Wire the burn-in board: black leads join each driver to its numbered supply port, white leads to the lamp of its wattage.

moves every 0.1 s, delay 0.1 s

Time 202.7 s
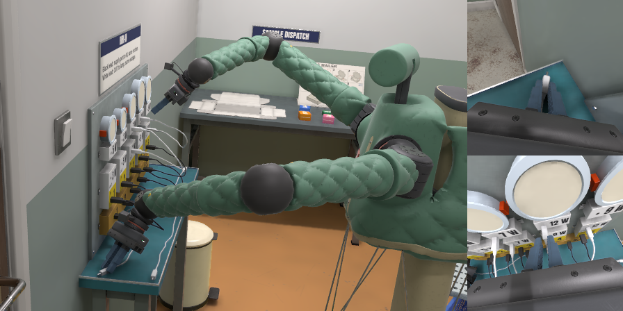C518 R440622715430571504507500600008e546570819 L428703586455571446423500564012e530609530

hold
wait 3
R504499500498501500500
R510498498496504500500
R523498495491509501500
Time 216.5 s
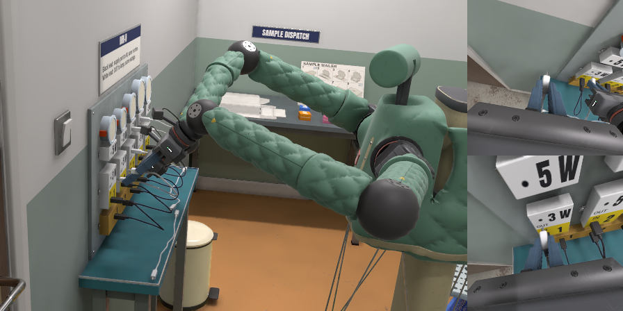C518 R433651622426567505507501600012e516570732 L450623576429571504506500600012e584598493

R490498501
R489498501
R489498501500500501500
R488498501
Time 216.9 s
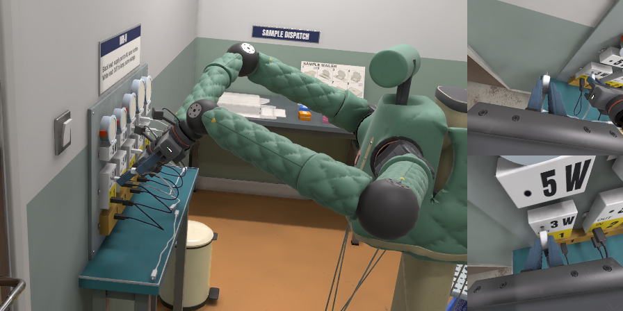C518 R429650622426568505507499600012e515572731 L450623576429571504506500600012e584598493

R485500502
R487500502
R500499501
hold
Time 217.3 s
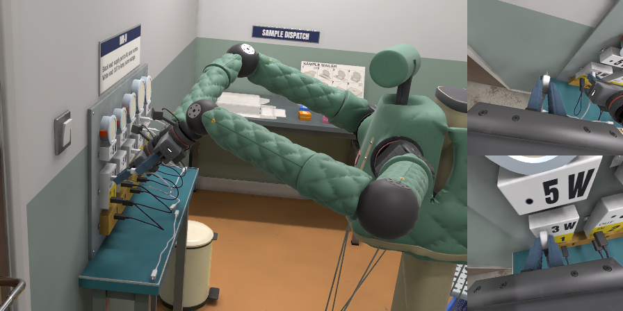C518 R427650622426567505507500600012e515573730 L450623576429571504506500600012e584598493

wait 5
R501500501
R501500501499500500500
hold
hold
hold
R501500501500500499516
hold
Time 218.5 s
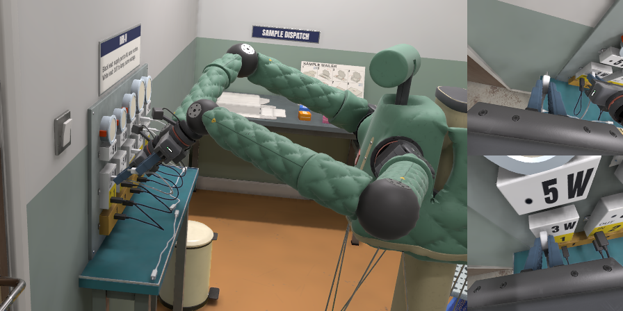C518 R427650622426567505507500600012e515573731 L450623576429571504506500600012e584598493

hold
hold
hold
hold
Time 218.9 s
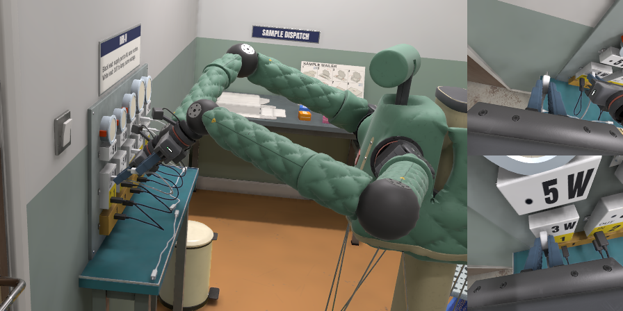C518 R427650622426567505507500600020e515573731 L450623576429571504506500600012e584598493

hold
hold
hold
hold
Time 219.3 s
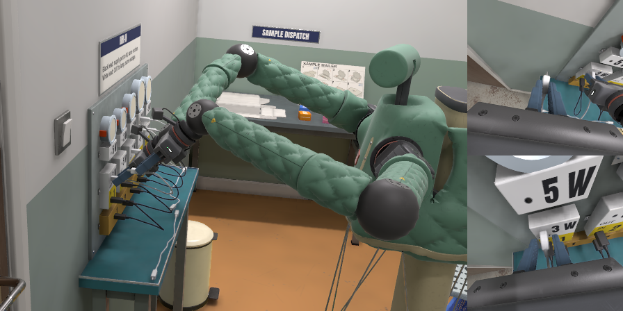C518 R426651622426567505507500600028e515573731 L450623576429571504506500600012e584598493

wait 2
R502497501
R505495501
R511491501
R518487503
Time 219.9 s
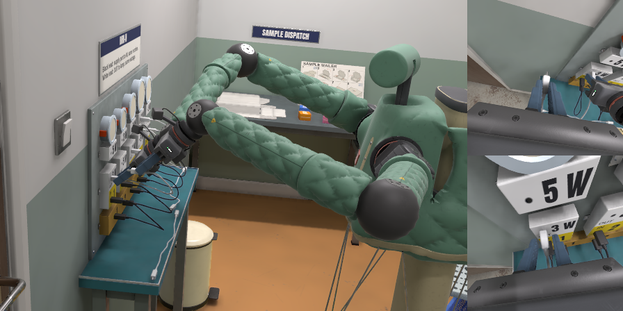C518 R428650622426568505507500600028e515572731 L450623576429571504506500600012e584598493

R527482506
R537480509e507484508
R547480514e509480512 L502498503
R554481517e510479516 L501498507
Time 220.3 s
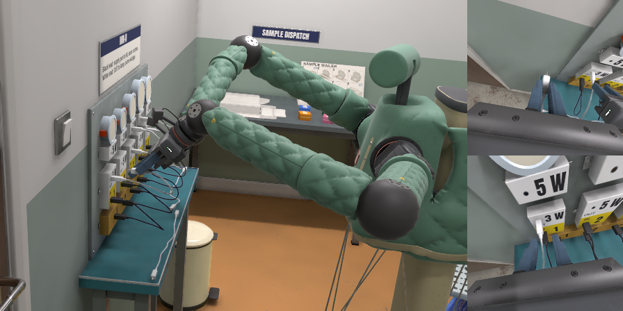C518 R440643624426567505507500600028e518566735 L450623576429571504506500600012e584598493

R557483523500501500500e511480520 L501498516
R556487527e511482522 L500499526
R550491534500503500500e510486524 L499500536
R541496540500504499500e508490526 L499500545
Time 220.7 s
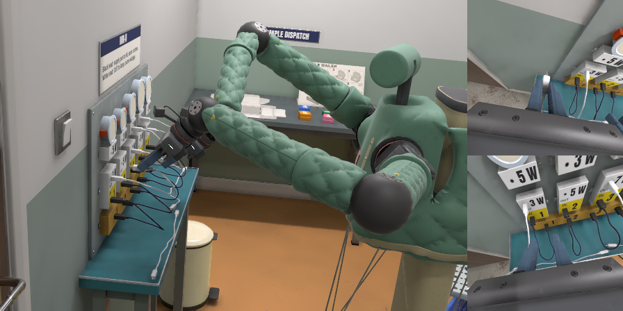C518 R462637633426567505507500600028e524555746 L450623583429571504506500600012e581596495

R529503547500506499500e506496530 L499501551
R518508556500508499500e505500534 L500501554
R510513562500510499500e504505538 L499501555
R504515565500510499500e504508540 L499500555
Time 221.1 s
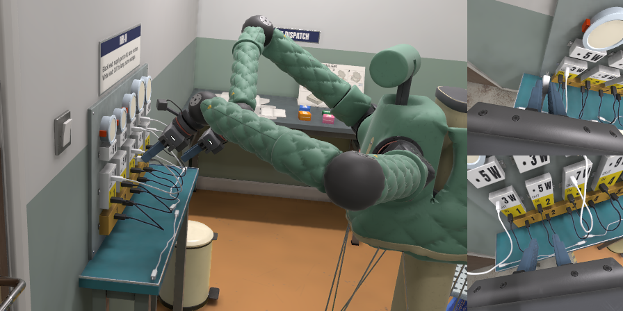C518 R473639653427567512516501599028e528551760 L449624604429571504506500600012e569589503

R502516567500511499500e505510541 L500500555501500499500
R502516568500511499500e506511542 L500500554
R502516567500511499500e507513542 L499500552
R502517568500511499500e509514543 L497501551
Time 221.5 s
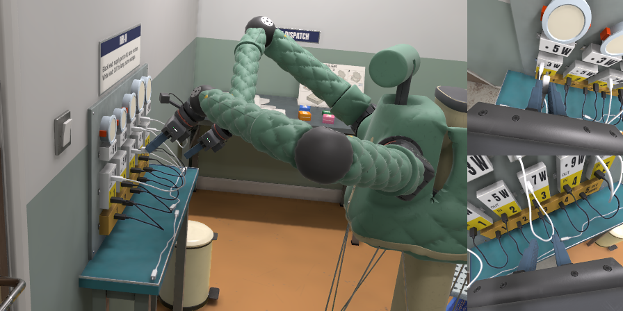C518 R474646680430568522531501595028e532553778 L449625626430571504506499600012e555581514

R502517567500511499500e510515542 L494501545
R502516567500511499500e512515543 L490502539
R502516566500511499500e513516541 L486503532
R502516567500511499500e516517542 L483505525
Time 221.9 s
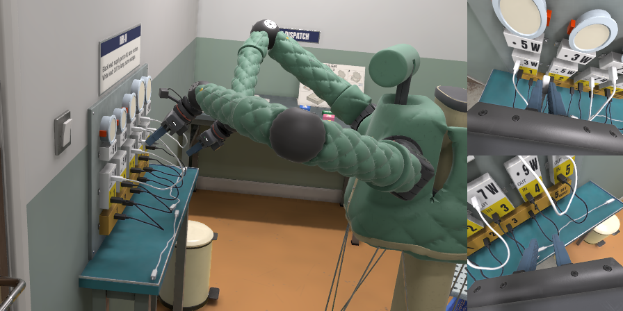C518 R475654708435569532545501589028e538557797 L445626644430571504506500600012e542576528

R502516567500511499500e518518543 L482504519
R503516568500511499500e520518543 L484503515
R503516564500510500500e518531545 L489501511
R502515562500510500500e518551554 L493501507
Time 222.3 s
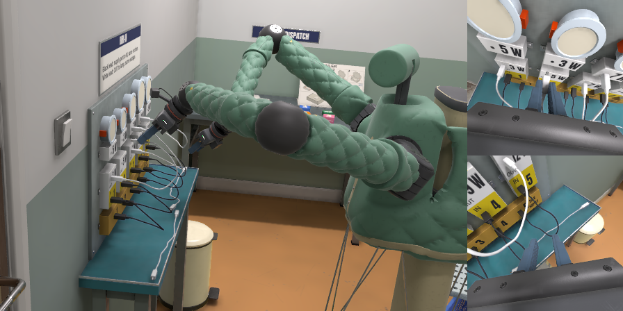C518 R475661735442570541558500582028e547563815 L438628651430571504506499600012e535575537

R502515557500509499500e517555549 L496500504
R502511547500508499500e516536534
R502507533500506500500
R501503520 L502498498
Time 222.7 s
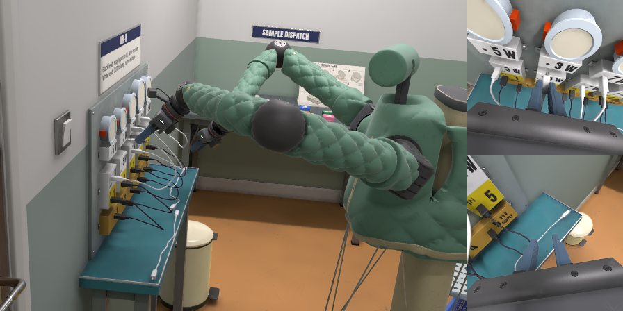C518 R476667757448571547567500574028e556580834 L436629653430571504506500600012e533575539

R501501510501502500500
hold
hold
hold
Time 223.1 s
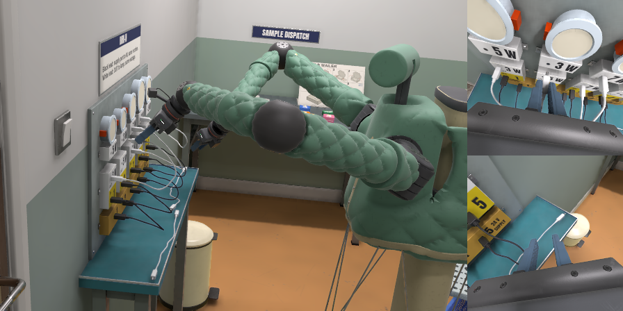C518 R476668761449571549569500572028e559582838 L436629653430571504506500600012e533575539

R501498500
hold
hold
R501498498 L501498498
L501498497
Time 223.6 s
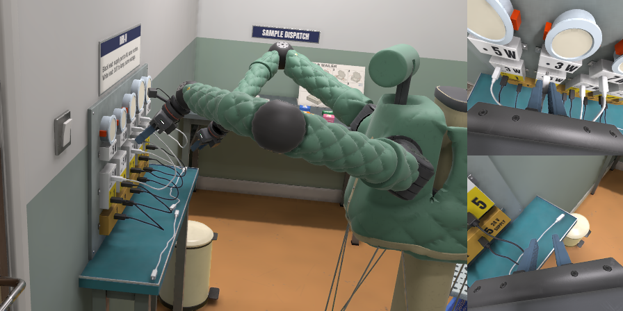C518 R476668761449571549569500572028e559582838 L436629653430571504506500600012e533575539

hold
hold
hold
R499502504500502500509 L498499501500500499500
R497506510500506500500 L495499501500501498500
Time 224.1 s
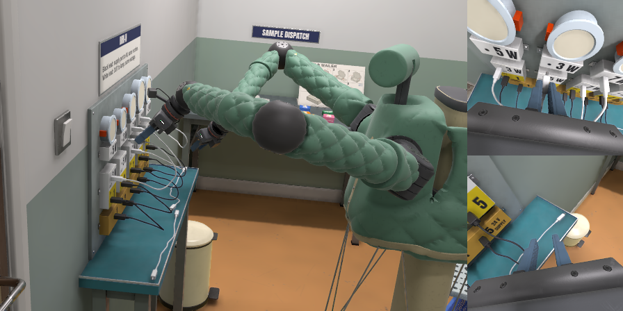C518 R476668760449571549569500572028e559582837 L436629652430571504506500600012e534575538

R493514519500512500500 L491500501499501498500
R490521527500517501500 L490500501
R488525532500520501500e484516492 L489499501500500499500
R487527535500522500500e483516491 L490498500
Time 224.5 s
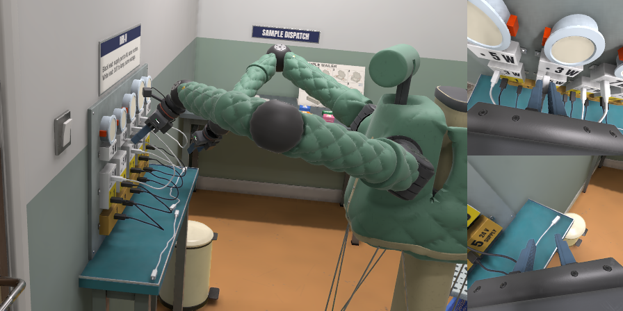C518 R473674768457571556579500561037e557585837 L433629653432573504507500600012e532576541

R487527535500523500500 L489497499
R488529535500523500500 L487500500
R488530533500521500500 L488500501
R489529529501517500500 L488500500
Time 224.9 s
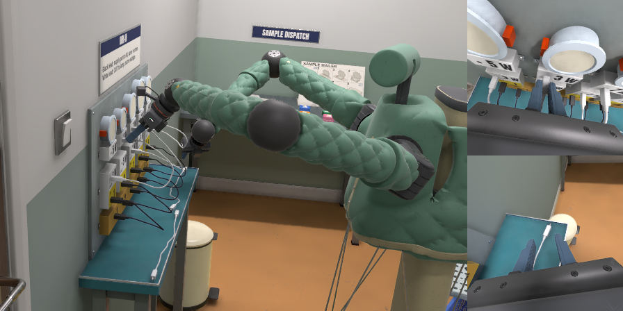C518 R468686782477571566595500533037e552592835 L429629653433574504506500600012e531576542

R492529522501511500500 L490500500
R495527515500505500500e491515495 L494501500
R498522509 L498501499
R499514504 L501501500
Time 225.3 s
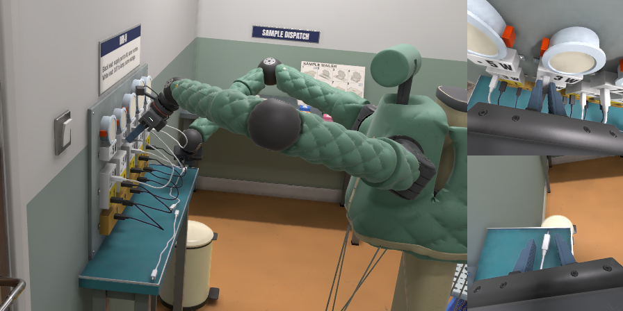C518 R465698792489571570599500516037e548600834 L429629653434575504506500600012e530576543

R501507501500500501500 L502500500
R502503499
R502500499
hold
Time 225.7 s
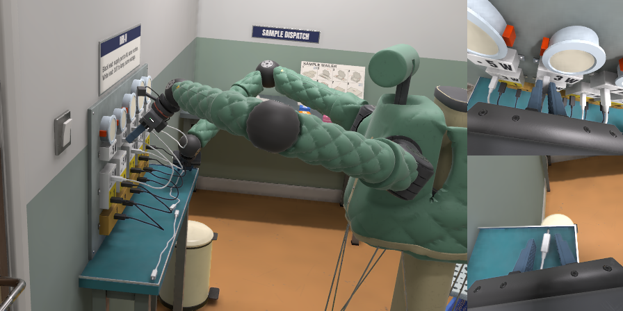C518 R464703793489571570599500515037e548602834 L429629653432573504506500600012e531576542

hold
R501498500500500500463 L501500500500500500516
hold
hold
hold
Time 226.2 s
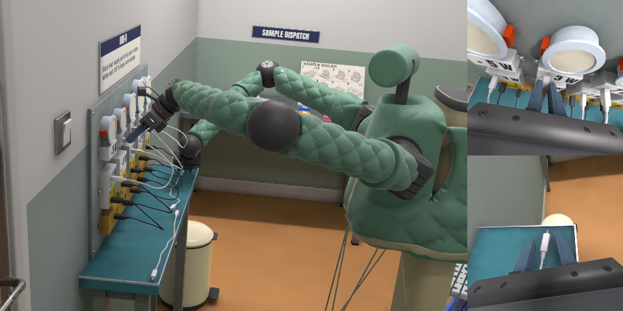C518 R464703793489571570599500516030e548602834 L429629653432573504506500600021e531576542

hold
hold
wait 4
L503497499
L506494499e498498503
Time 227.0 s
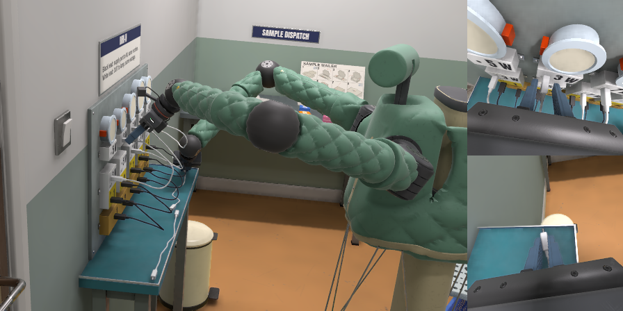C518 R464703793489571570599500516012e548602834 L429629653432573504506500600028e531576542

L511488499
L516482499
L517481498
L513484498
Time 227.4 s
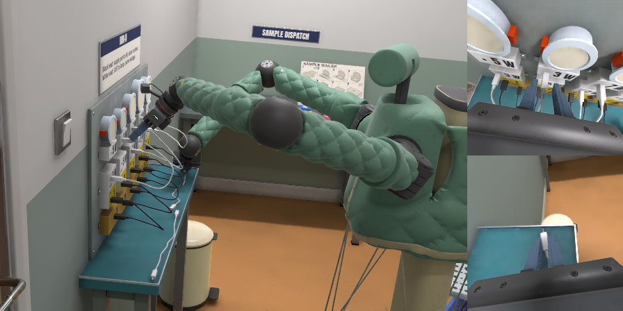C518 R464703793489571570599500516012e548602834 L433625653432573504506500600028e533574541

L508492499
L504496499
hold
hold
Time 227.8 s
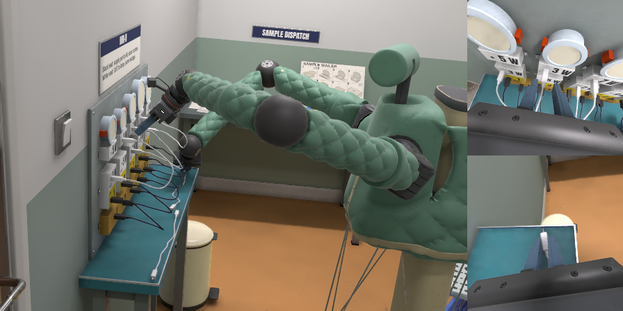C518 R464703793489571570599500516012e548602834 L437621653432573504506500600028e534572539

hold
L501498500500500500481
hold
hold
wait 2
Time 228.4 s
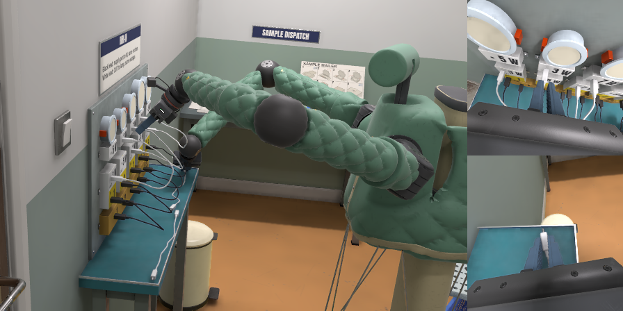C518 R464703793489571570599500516012e548602834 L437621653432573504506500600008e534572539

hold
L505499499502499500500
L511499500504496500500
L523498502509490500500e500502499
L537497506515484499500e502502496
L550499510521478499500e502504495
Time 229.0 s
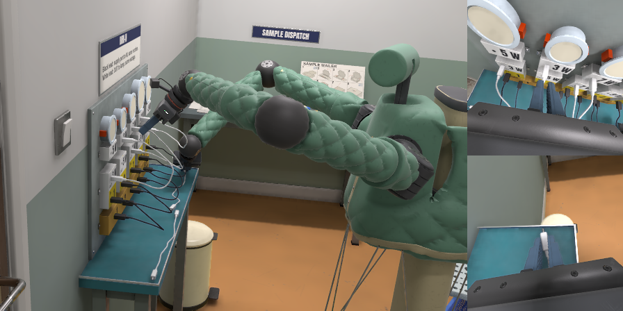C518 R464703793489571570599500516012e548602834 L441621653432573504500494600008e535572538

L556502514526473499500e499507497
L557508519528470499500e494508503
L554513525529469499500e487508511
L548519531529469498500
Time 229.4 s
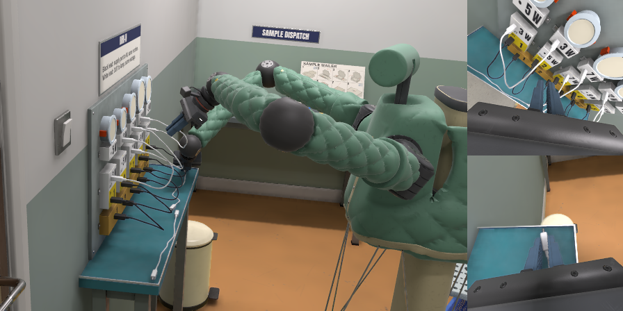C518 R465703793489571570599500516012e548602834 L462622659431572505466462586008e537573536

L544523536530468498500
R501497499 L537528539529469498500
R501493499 L533531542530469499500
R501484499500499500500 L528533543530469499500e462528545
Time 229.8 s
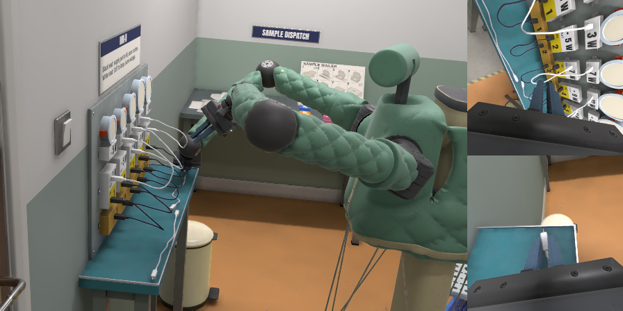C518 R464703793489571570599500516012e548602834 L480632673431572504436436542008e527578546

R502474498500498500500 L523535543530469499500e463532548
R503461495500494500500 L520536544530469499500
R505451492500490500500e513478506 L515536542530470499500
R507441489501485500500e518473508 L512536541530469499500
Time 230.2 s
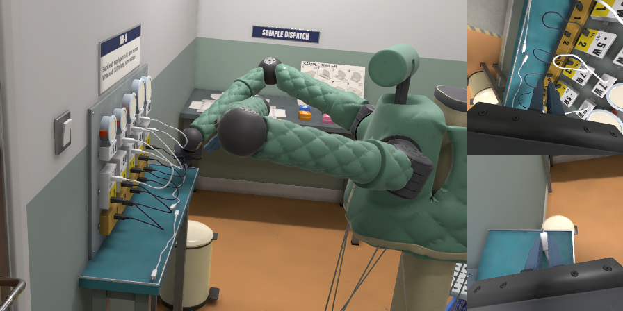C518 R465694793486571569598500519012e551598836 L489646690430572504429432483008e513589565

R509437487501481500500e524474512 L508534538530469499500
R509434483500478500500e528476514 L505533535531469499500
R508434481500477500500e528476512 L502530530531470500500
R506434477500477500500e525477509 L498527525530470500500
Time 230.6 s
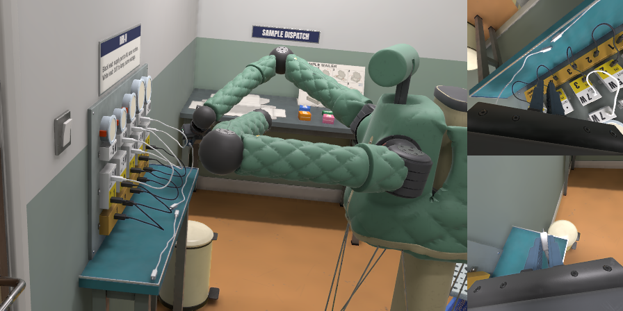C518 R468670788469571563590500543012e563586842 L493661707430572504447452430008e503610583

R502437474500478500500e519480505 L495523519528471499500
R499438469500479500500e513481501 L491518514525475499500
R496440465500479500500e508482497 L486514509520481500500
R494441461500479500500e503482493 L481509506514487500500
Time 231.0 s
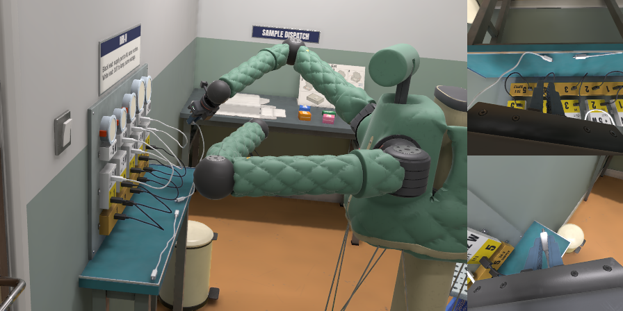C518 R468644778451571551572500570012e573576845 L491671716430571504482487403008e500631592

R493447460500480500500e499483491 L480504503507493500500
R492454455500480500500e494484488 L482501501
R492465452500481500500e488486484 L488498500
R491475447500482501500e482489482 L495498499
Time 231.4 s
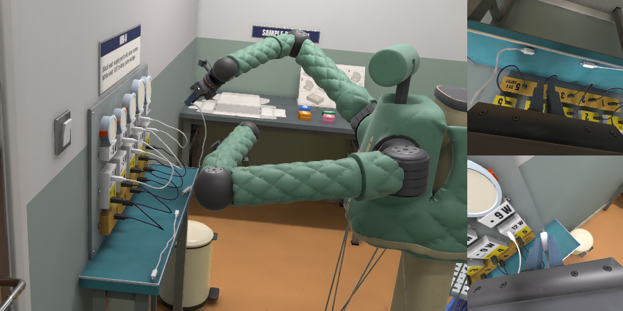C518 R465622761439571534549500587012e575568842 L483674718430571504494500400008e501637592

R490484443500482501500e476491478
R490490442500483500500e474493477
R491491441499483500500e473494475 L502499499
R493487447499485500500e477495477
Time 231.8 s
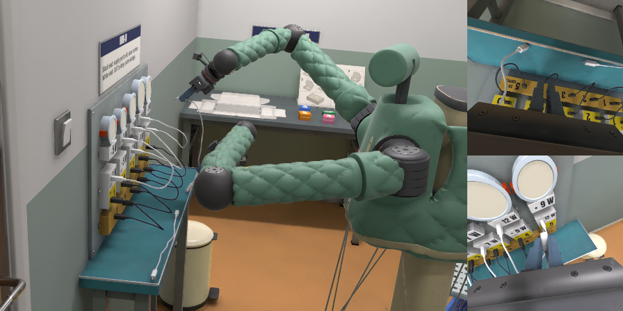C518 R461615739432571518526500597012e567562834 L481674718430571504494499400008e501637592

R496480458500488501500e483494481 L503498500
R499473471500492500500e490493486 L503498500
R501464482500495500500e496491490
R503458490499497500500e501489493 L503495499
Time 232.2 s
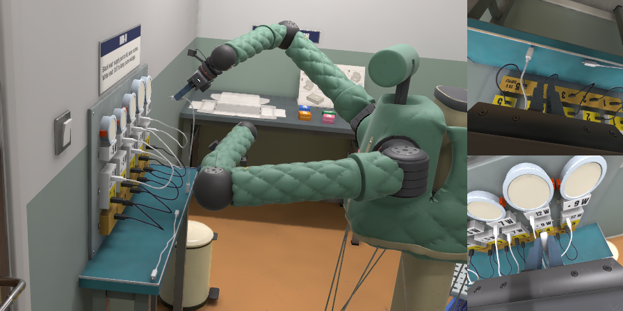C518 R458608722430571506508500600012e562558826 L482674718430571504494499400008e501637592

R504456495e504489495 L504491499
R505458498e504489495 L505486499
R504464499 L506483498
R503473498 L506483498
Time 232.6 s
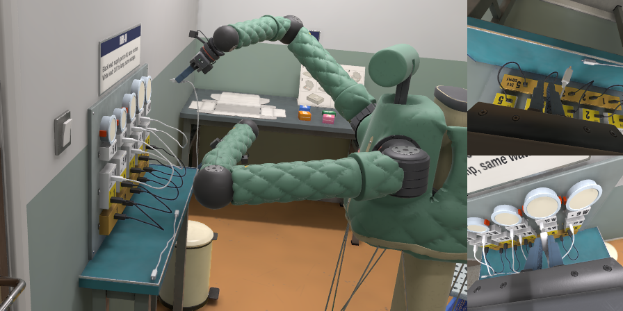C518 R459592719429571503506501600012e565552824 L483672718430571504494499400008e500635592

R502482498 L504487499
R501489499 L502492500
L501495499
hold
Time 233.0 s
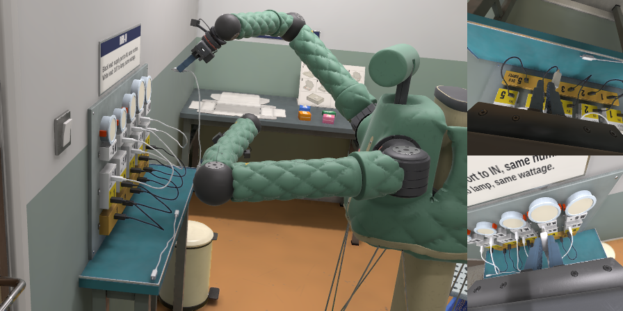C518 R459584719429571504506501600012e566550823 L484667718430571504494499400008e500633593

hold
hold
hold
hold
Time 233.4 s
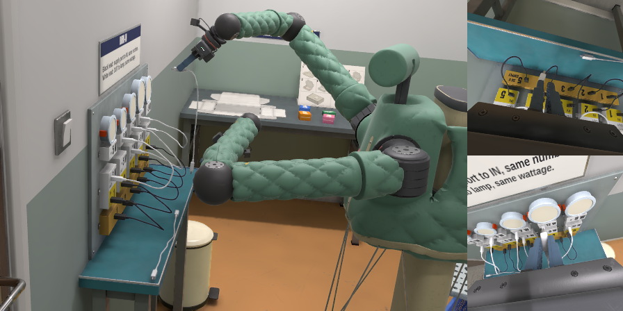C518 R459584719429571504506501600012e566550823 L484666718430571504494499400008e500633593

R502499498
hold
hold
hold
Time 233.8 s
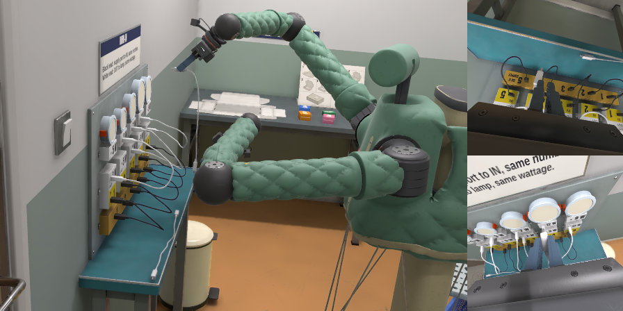C518 R459584719429571504506501600012e566550823 L484666718430571504494499400008e500633593

hold
hold
hold
hold
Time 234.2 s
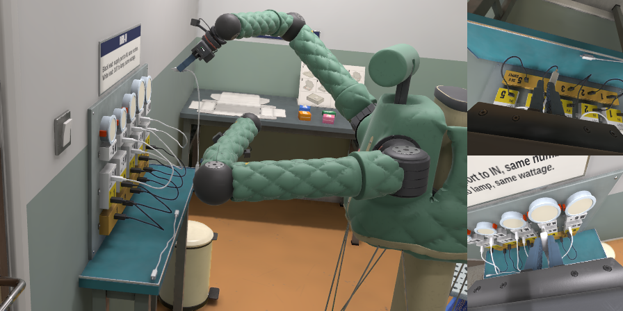C518 R459584719429571504506501600012e566550823 L484666718430571504494499400008e500633593

hold
hold
hold
hold
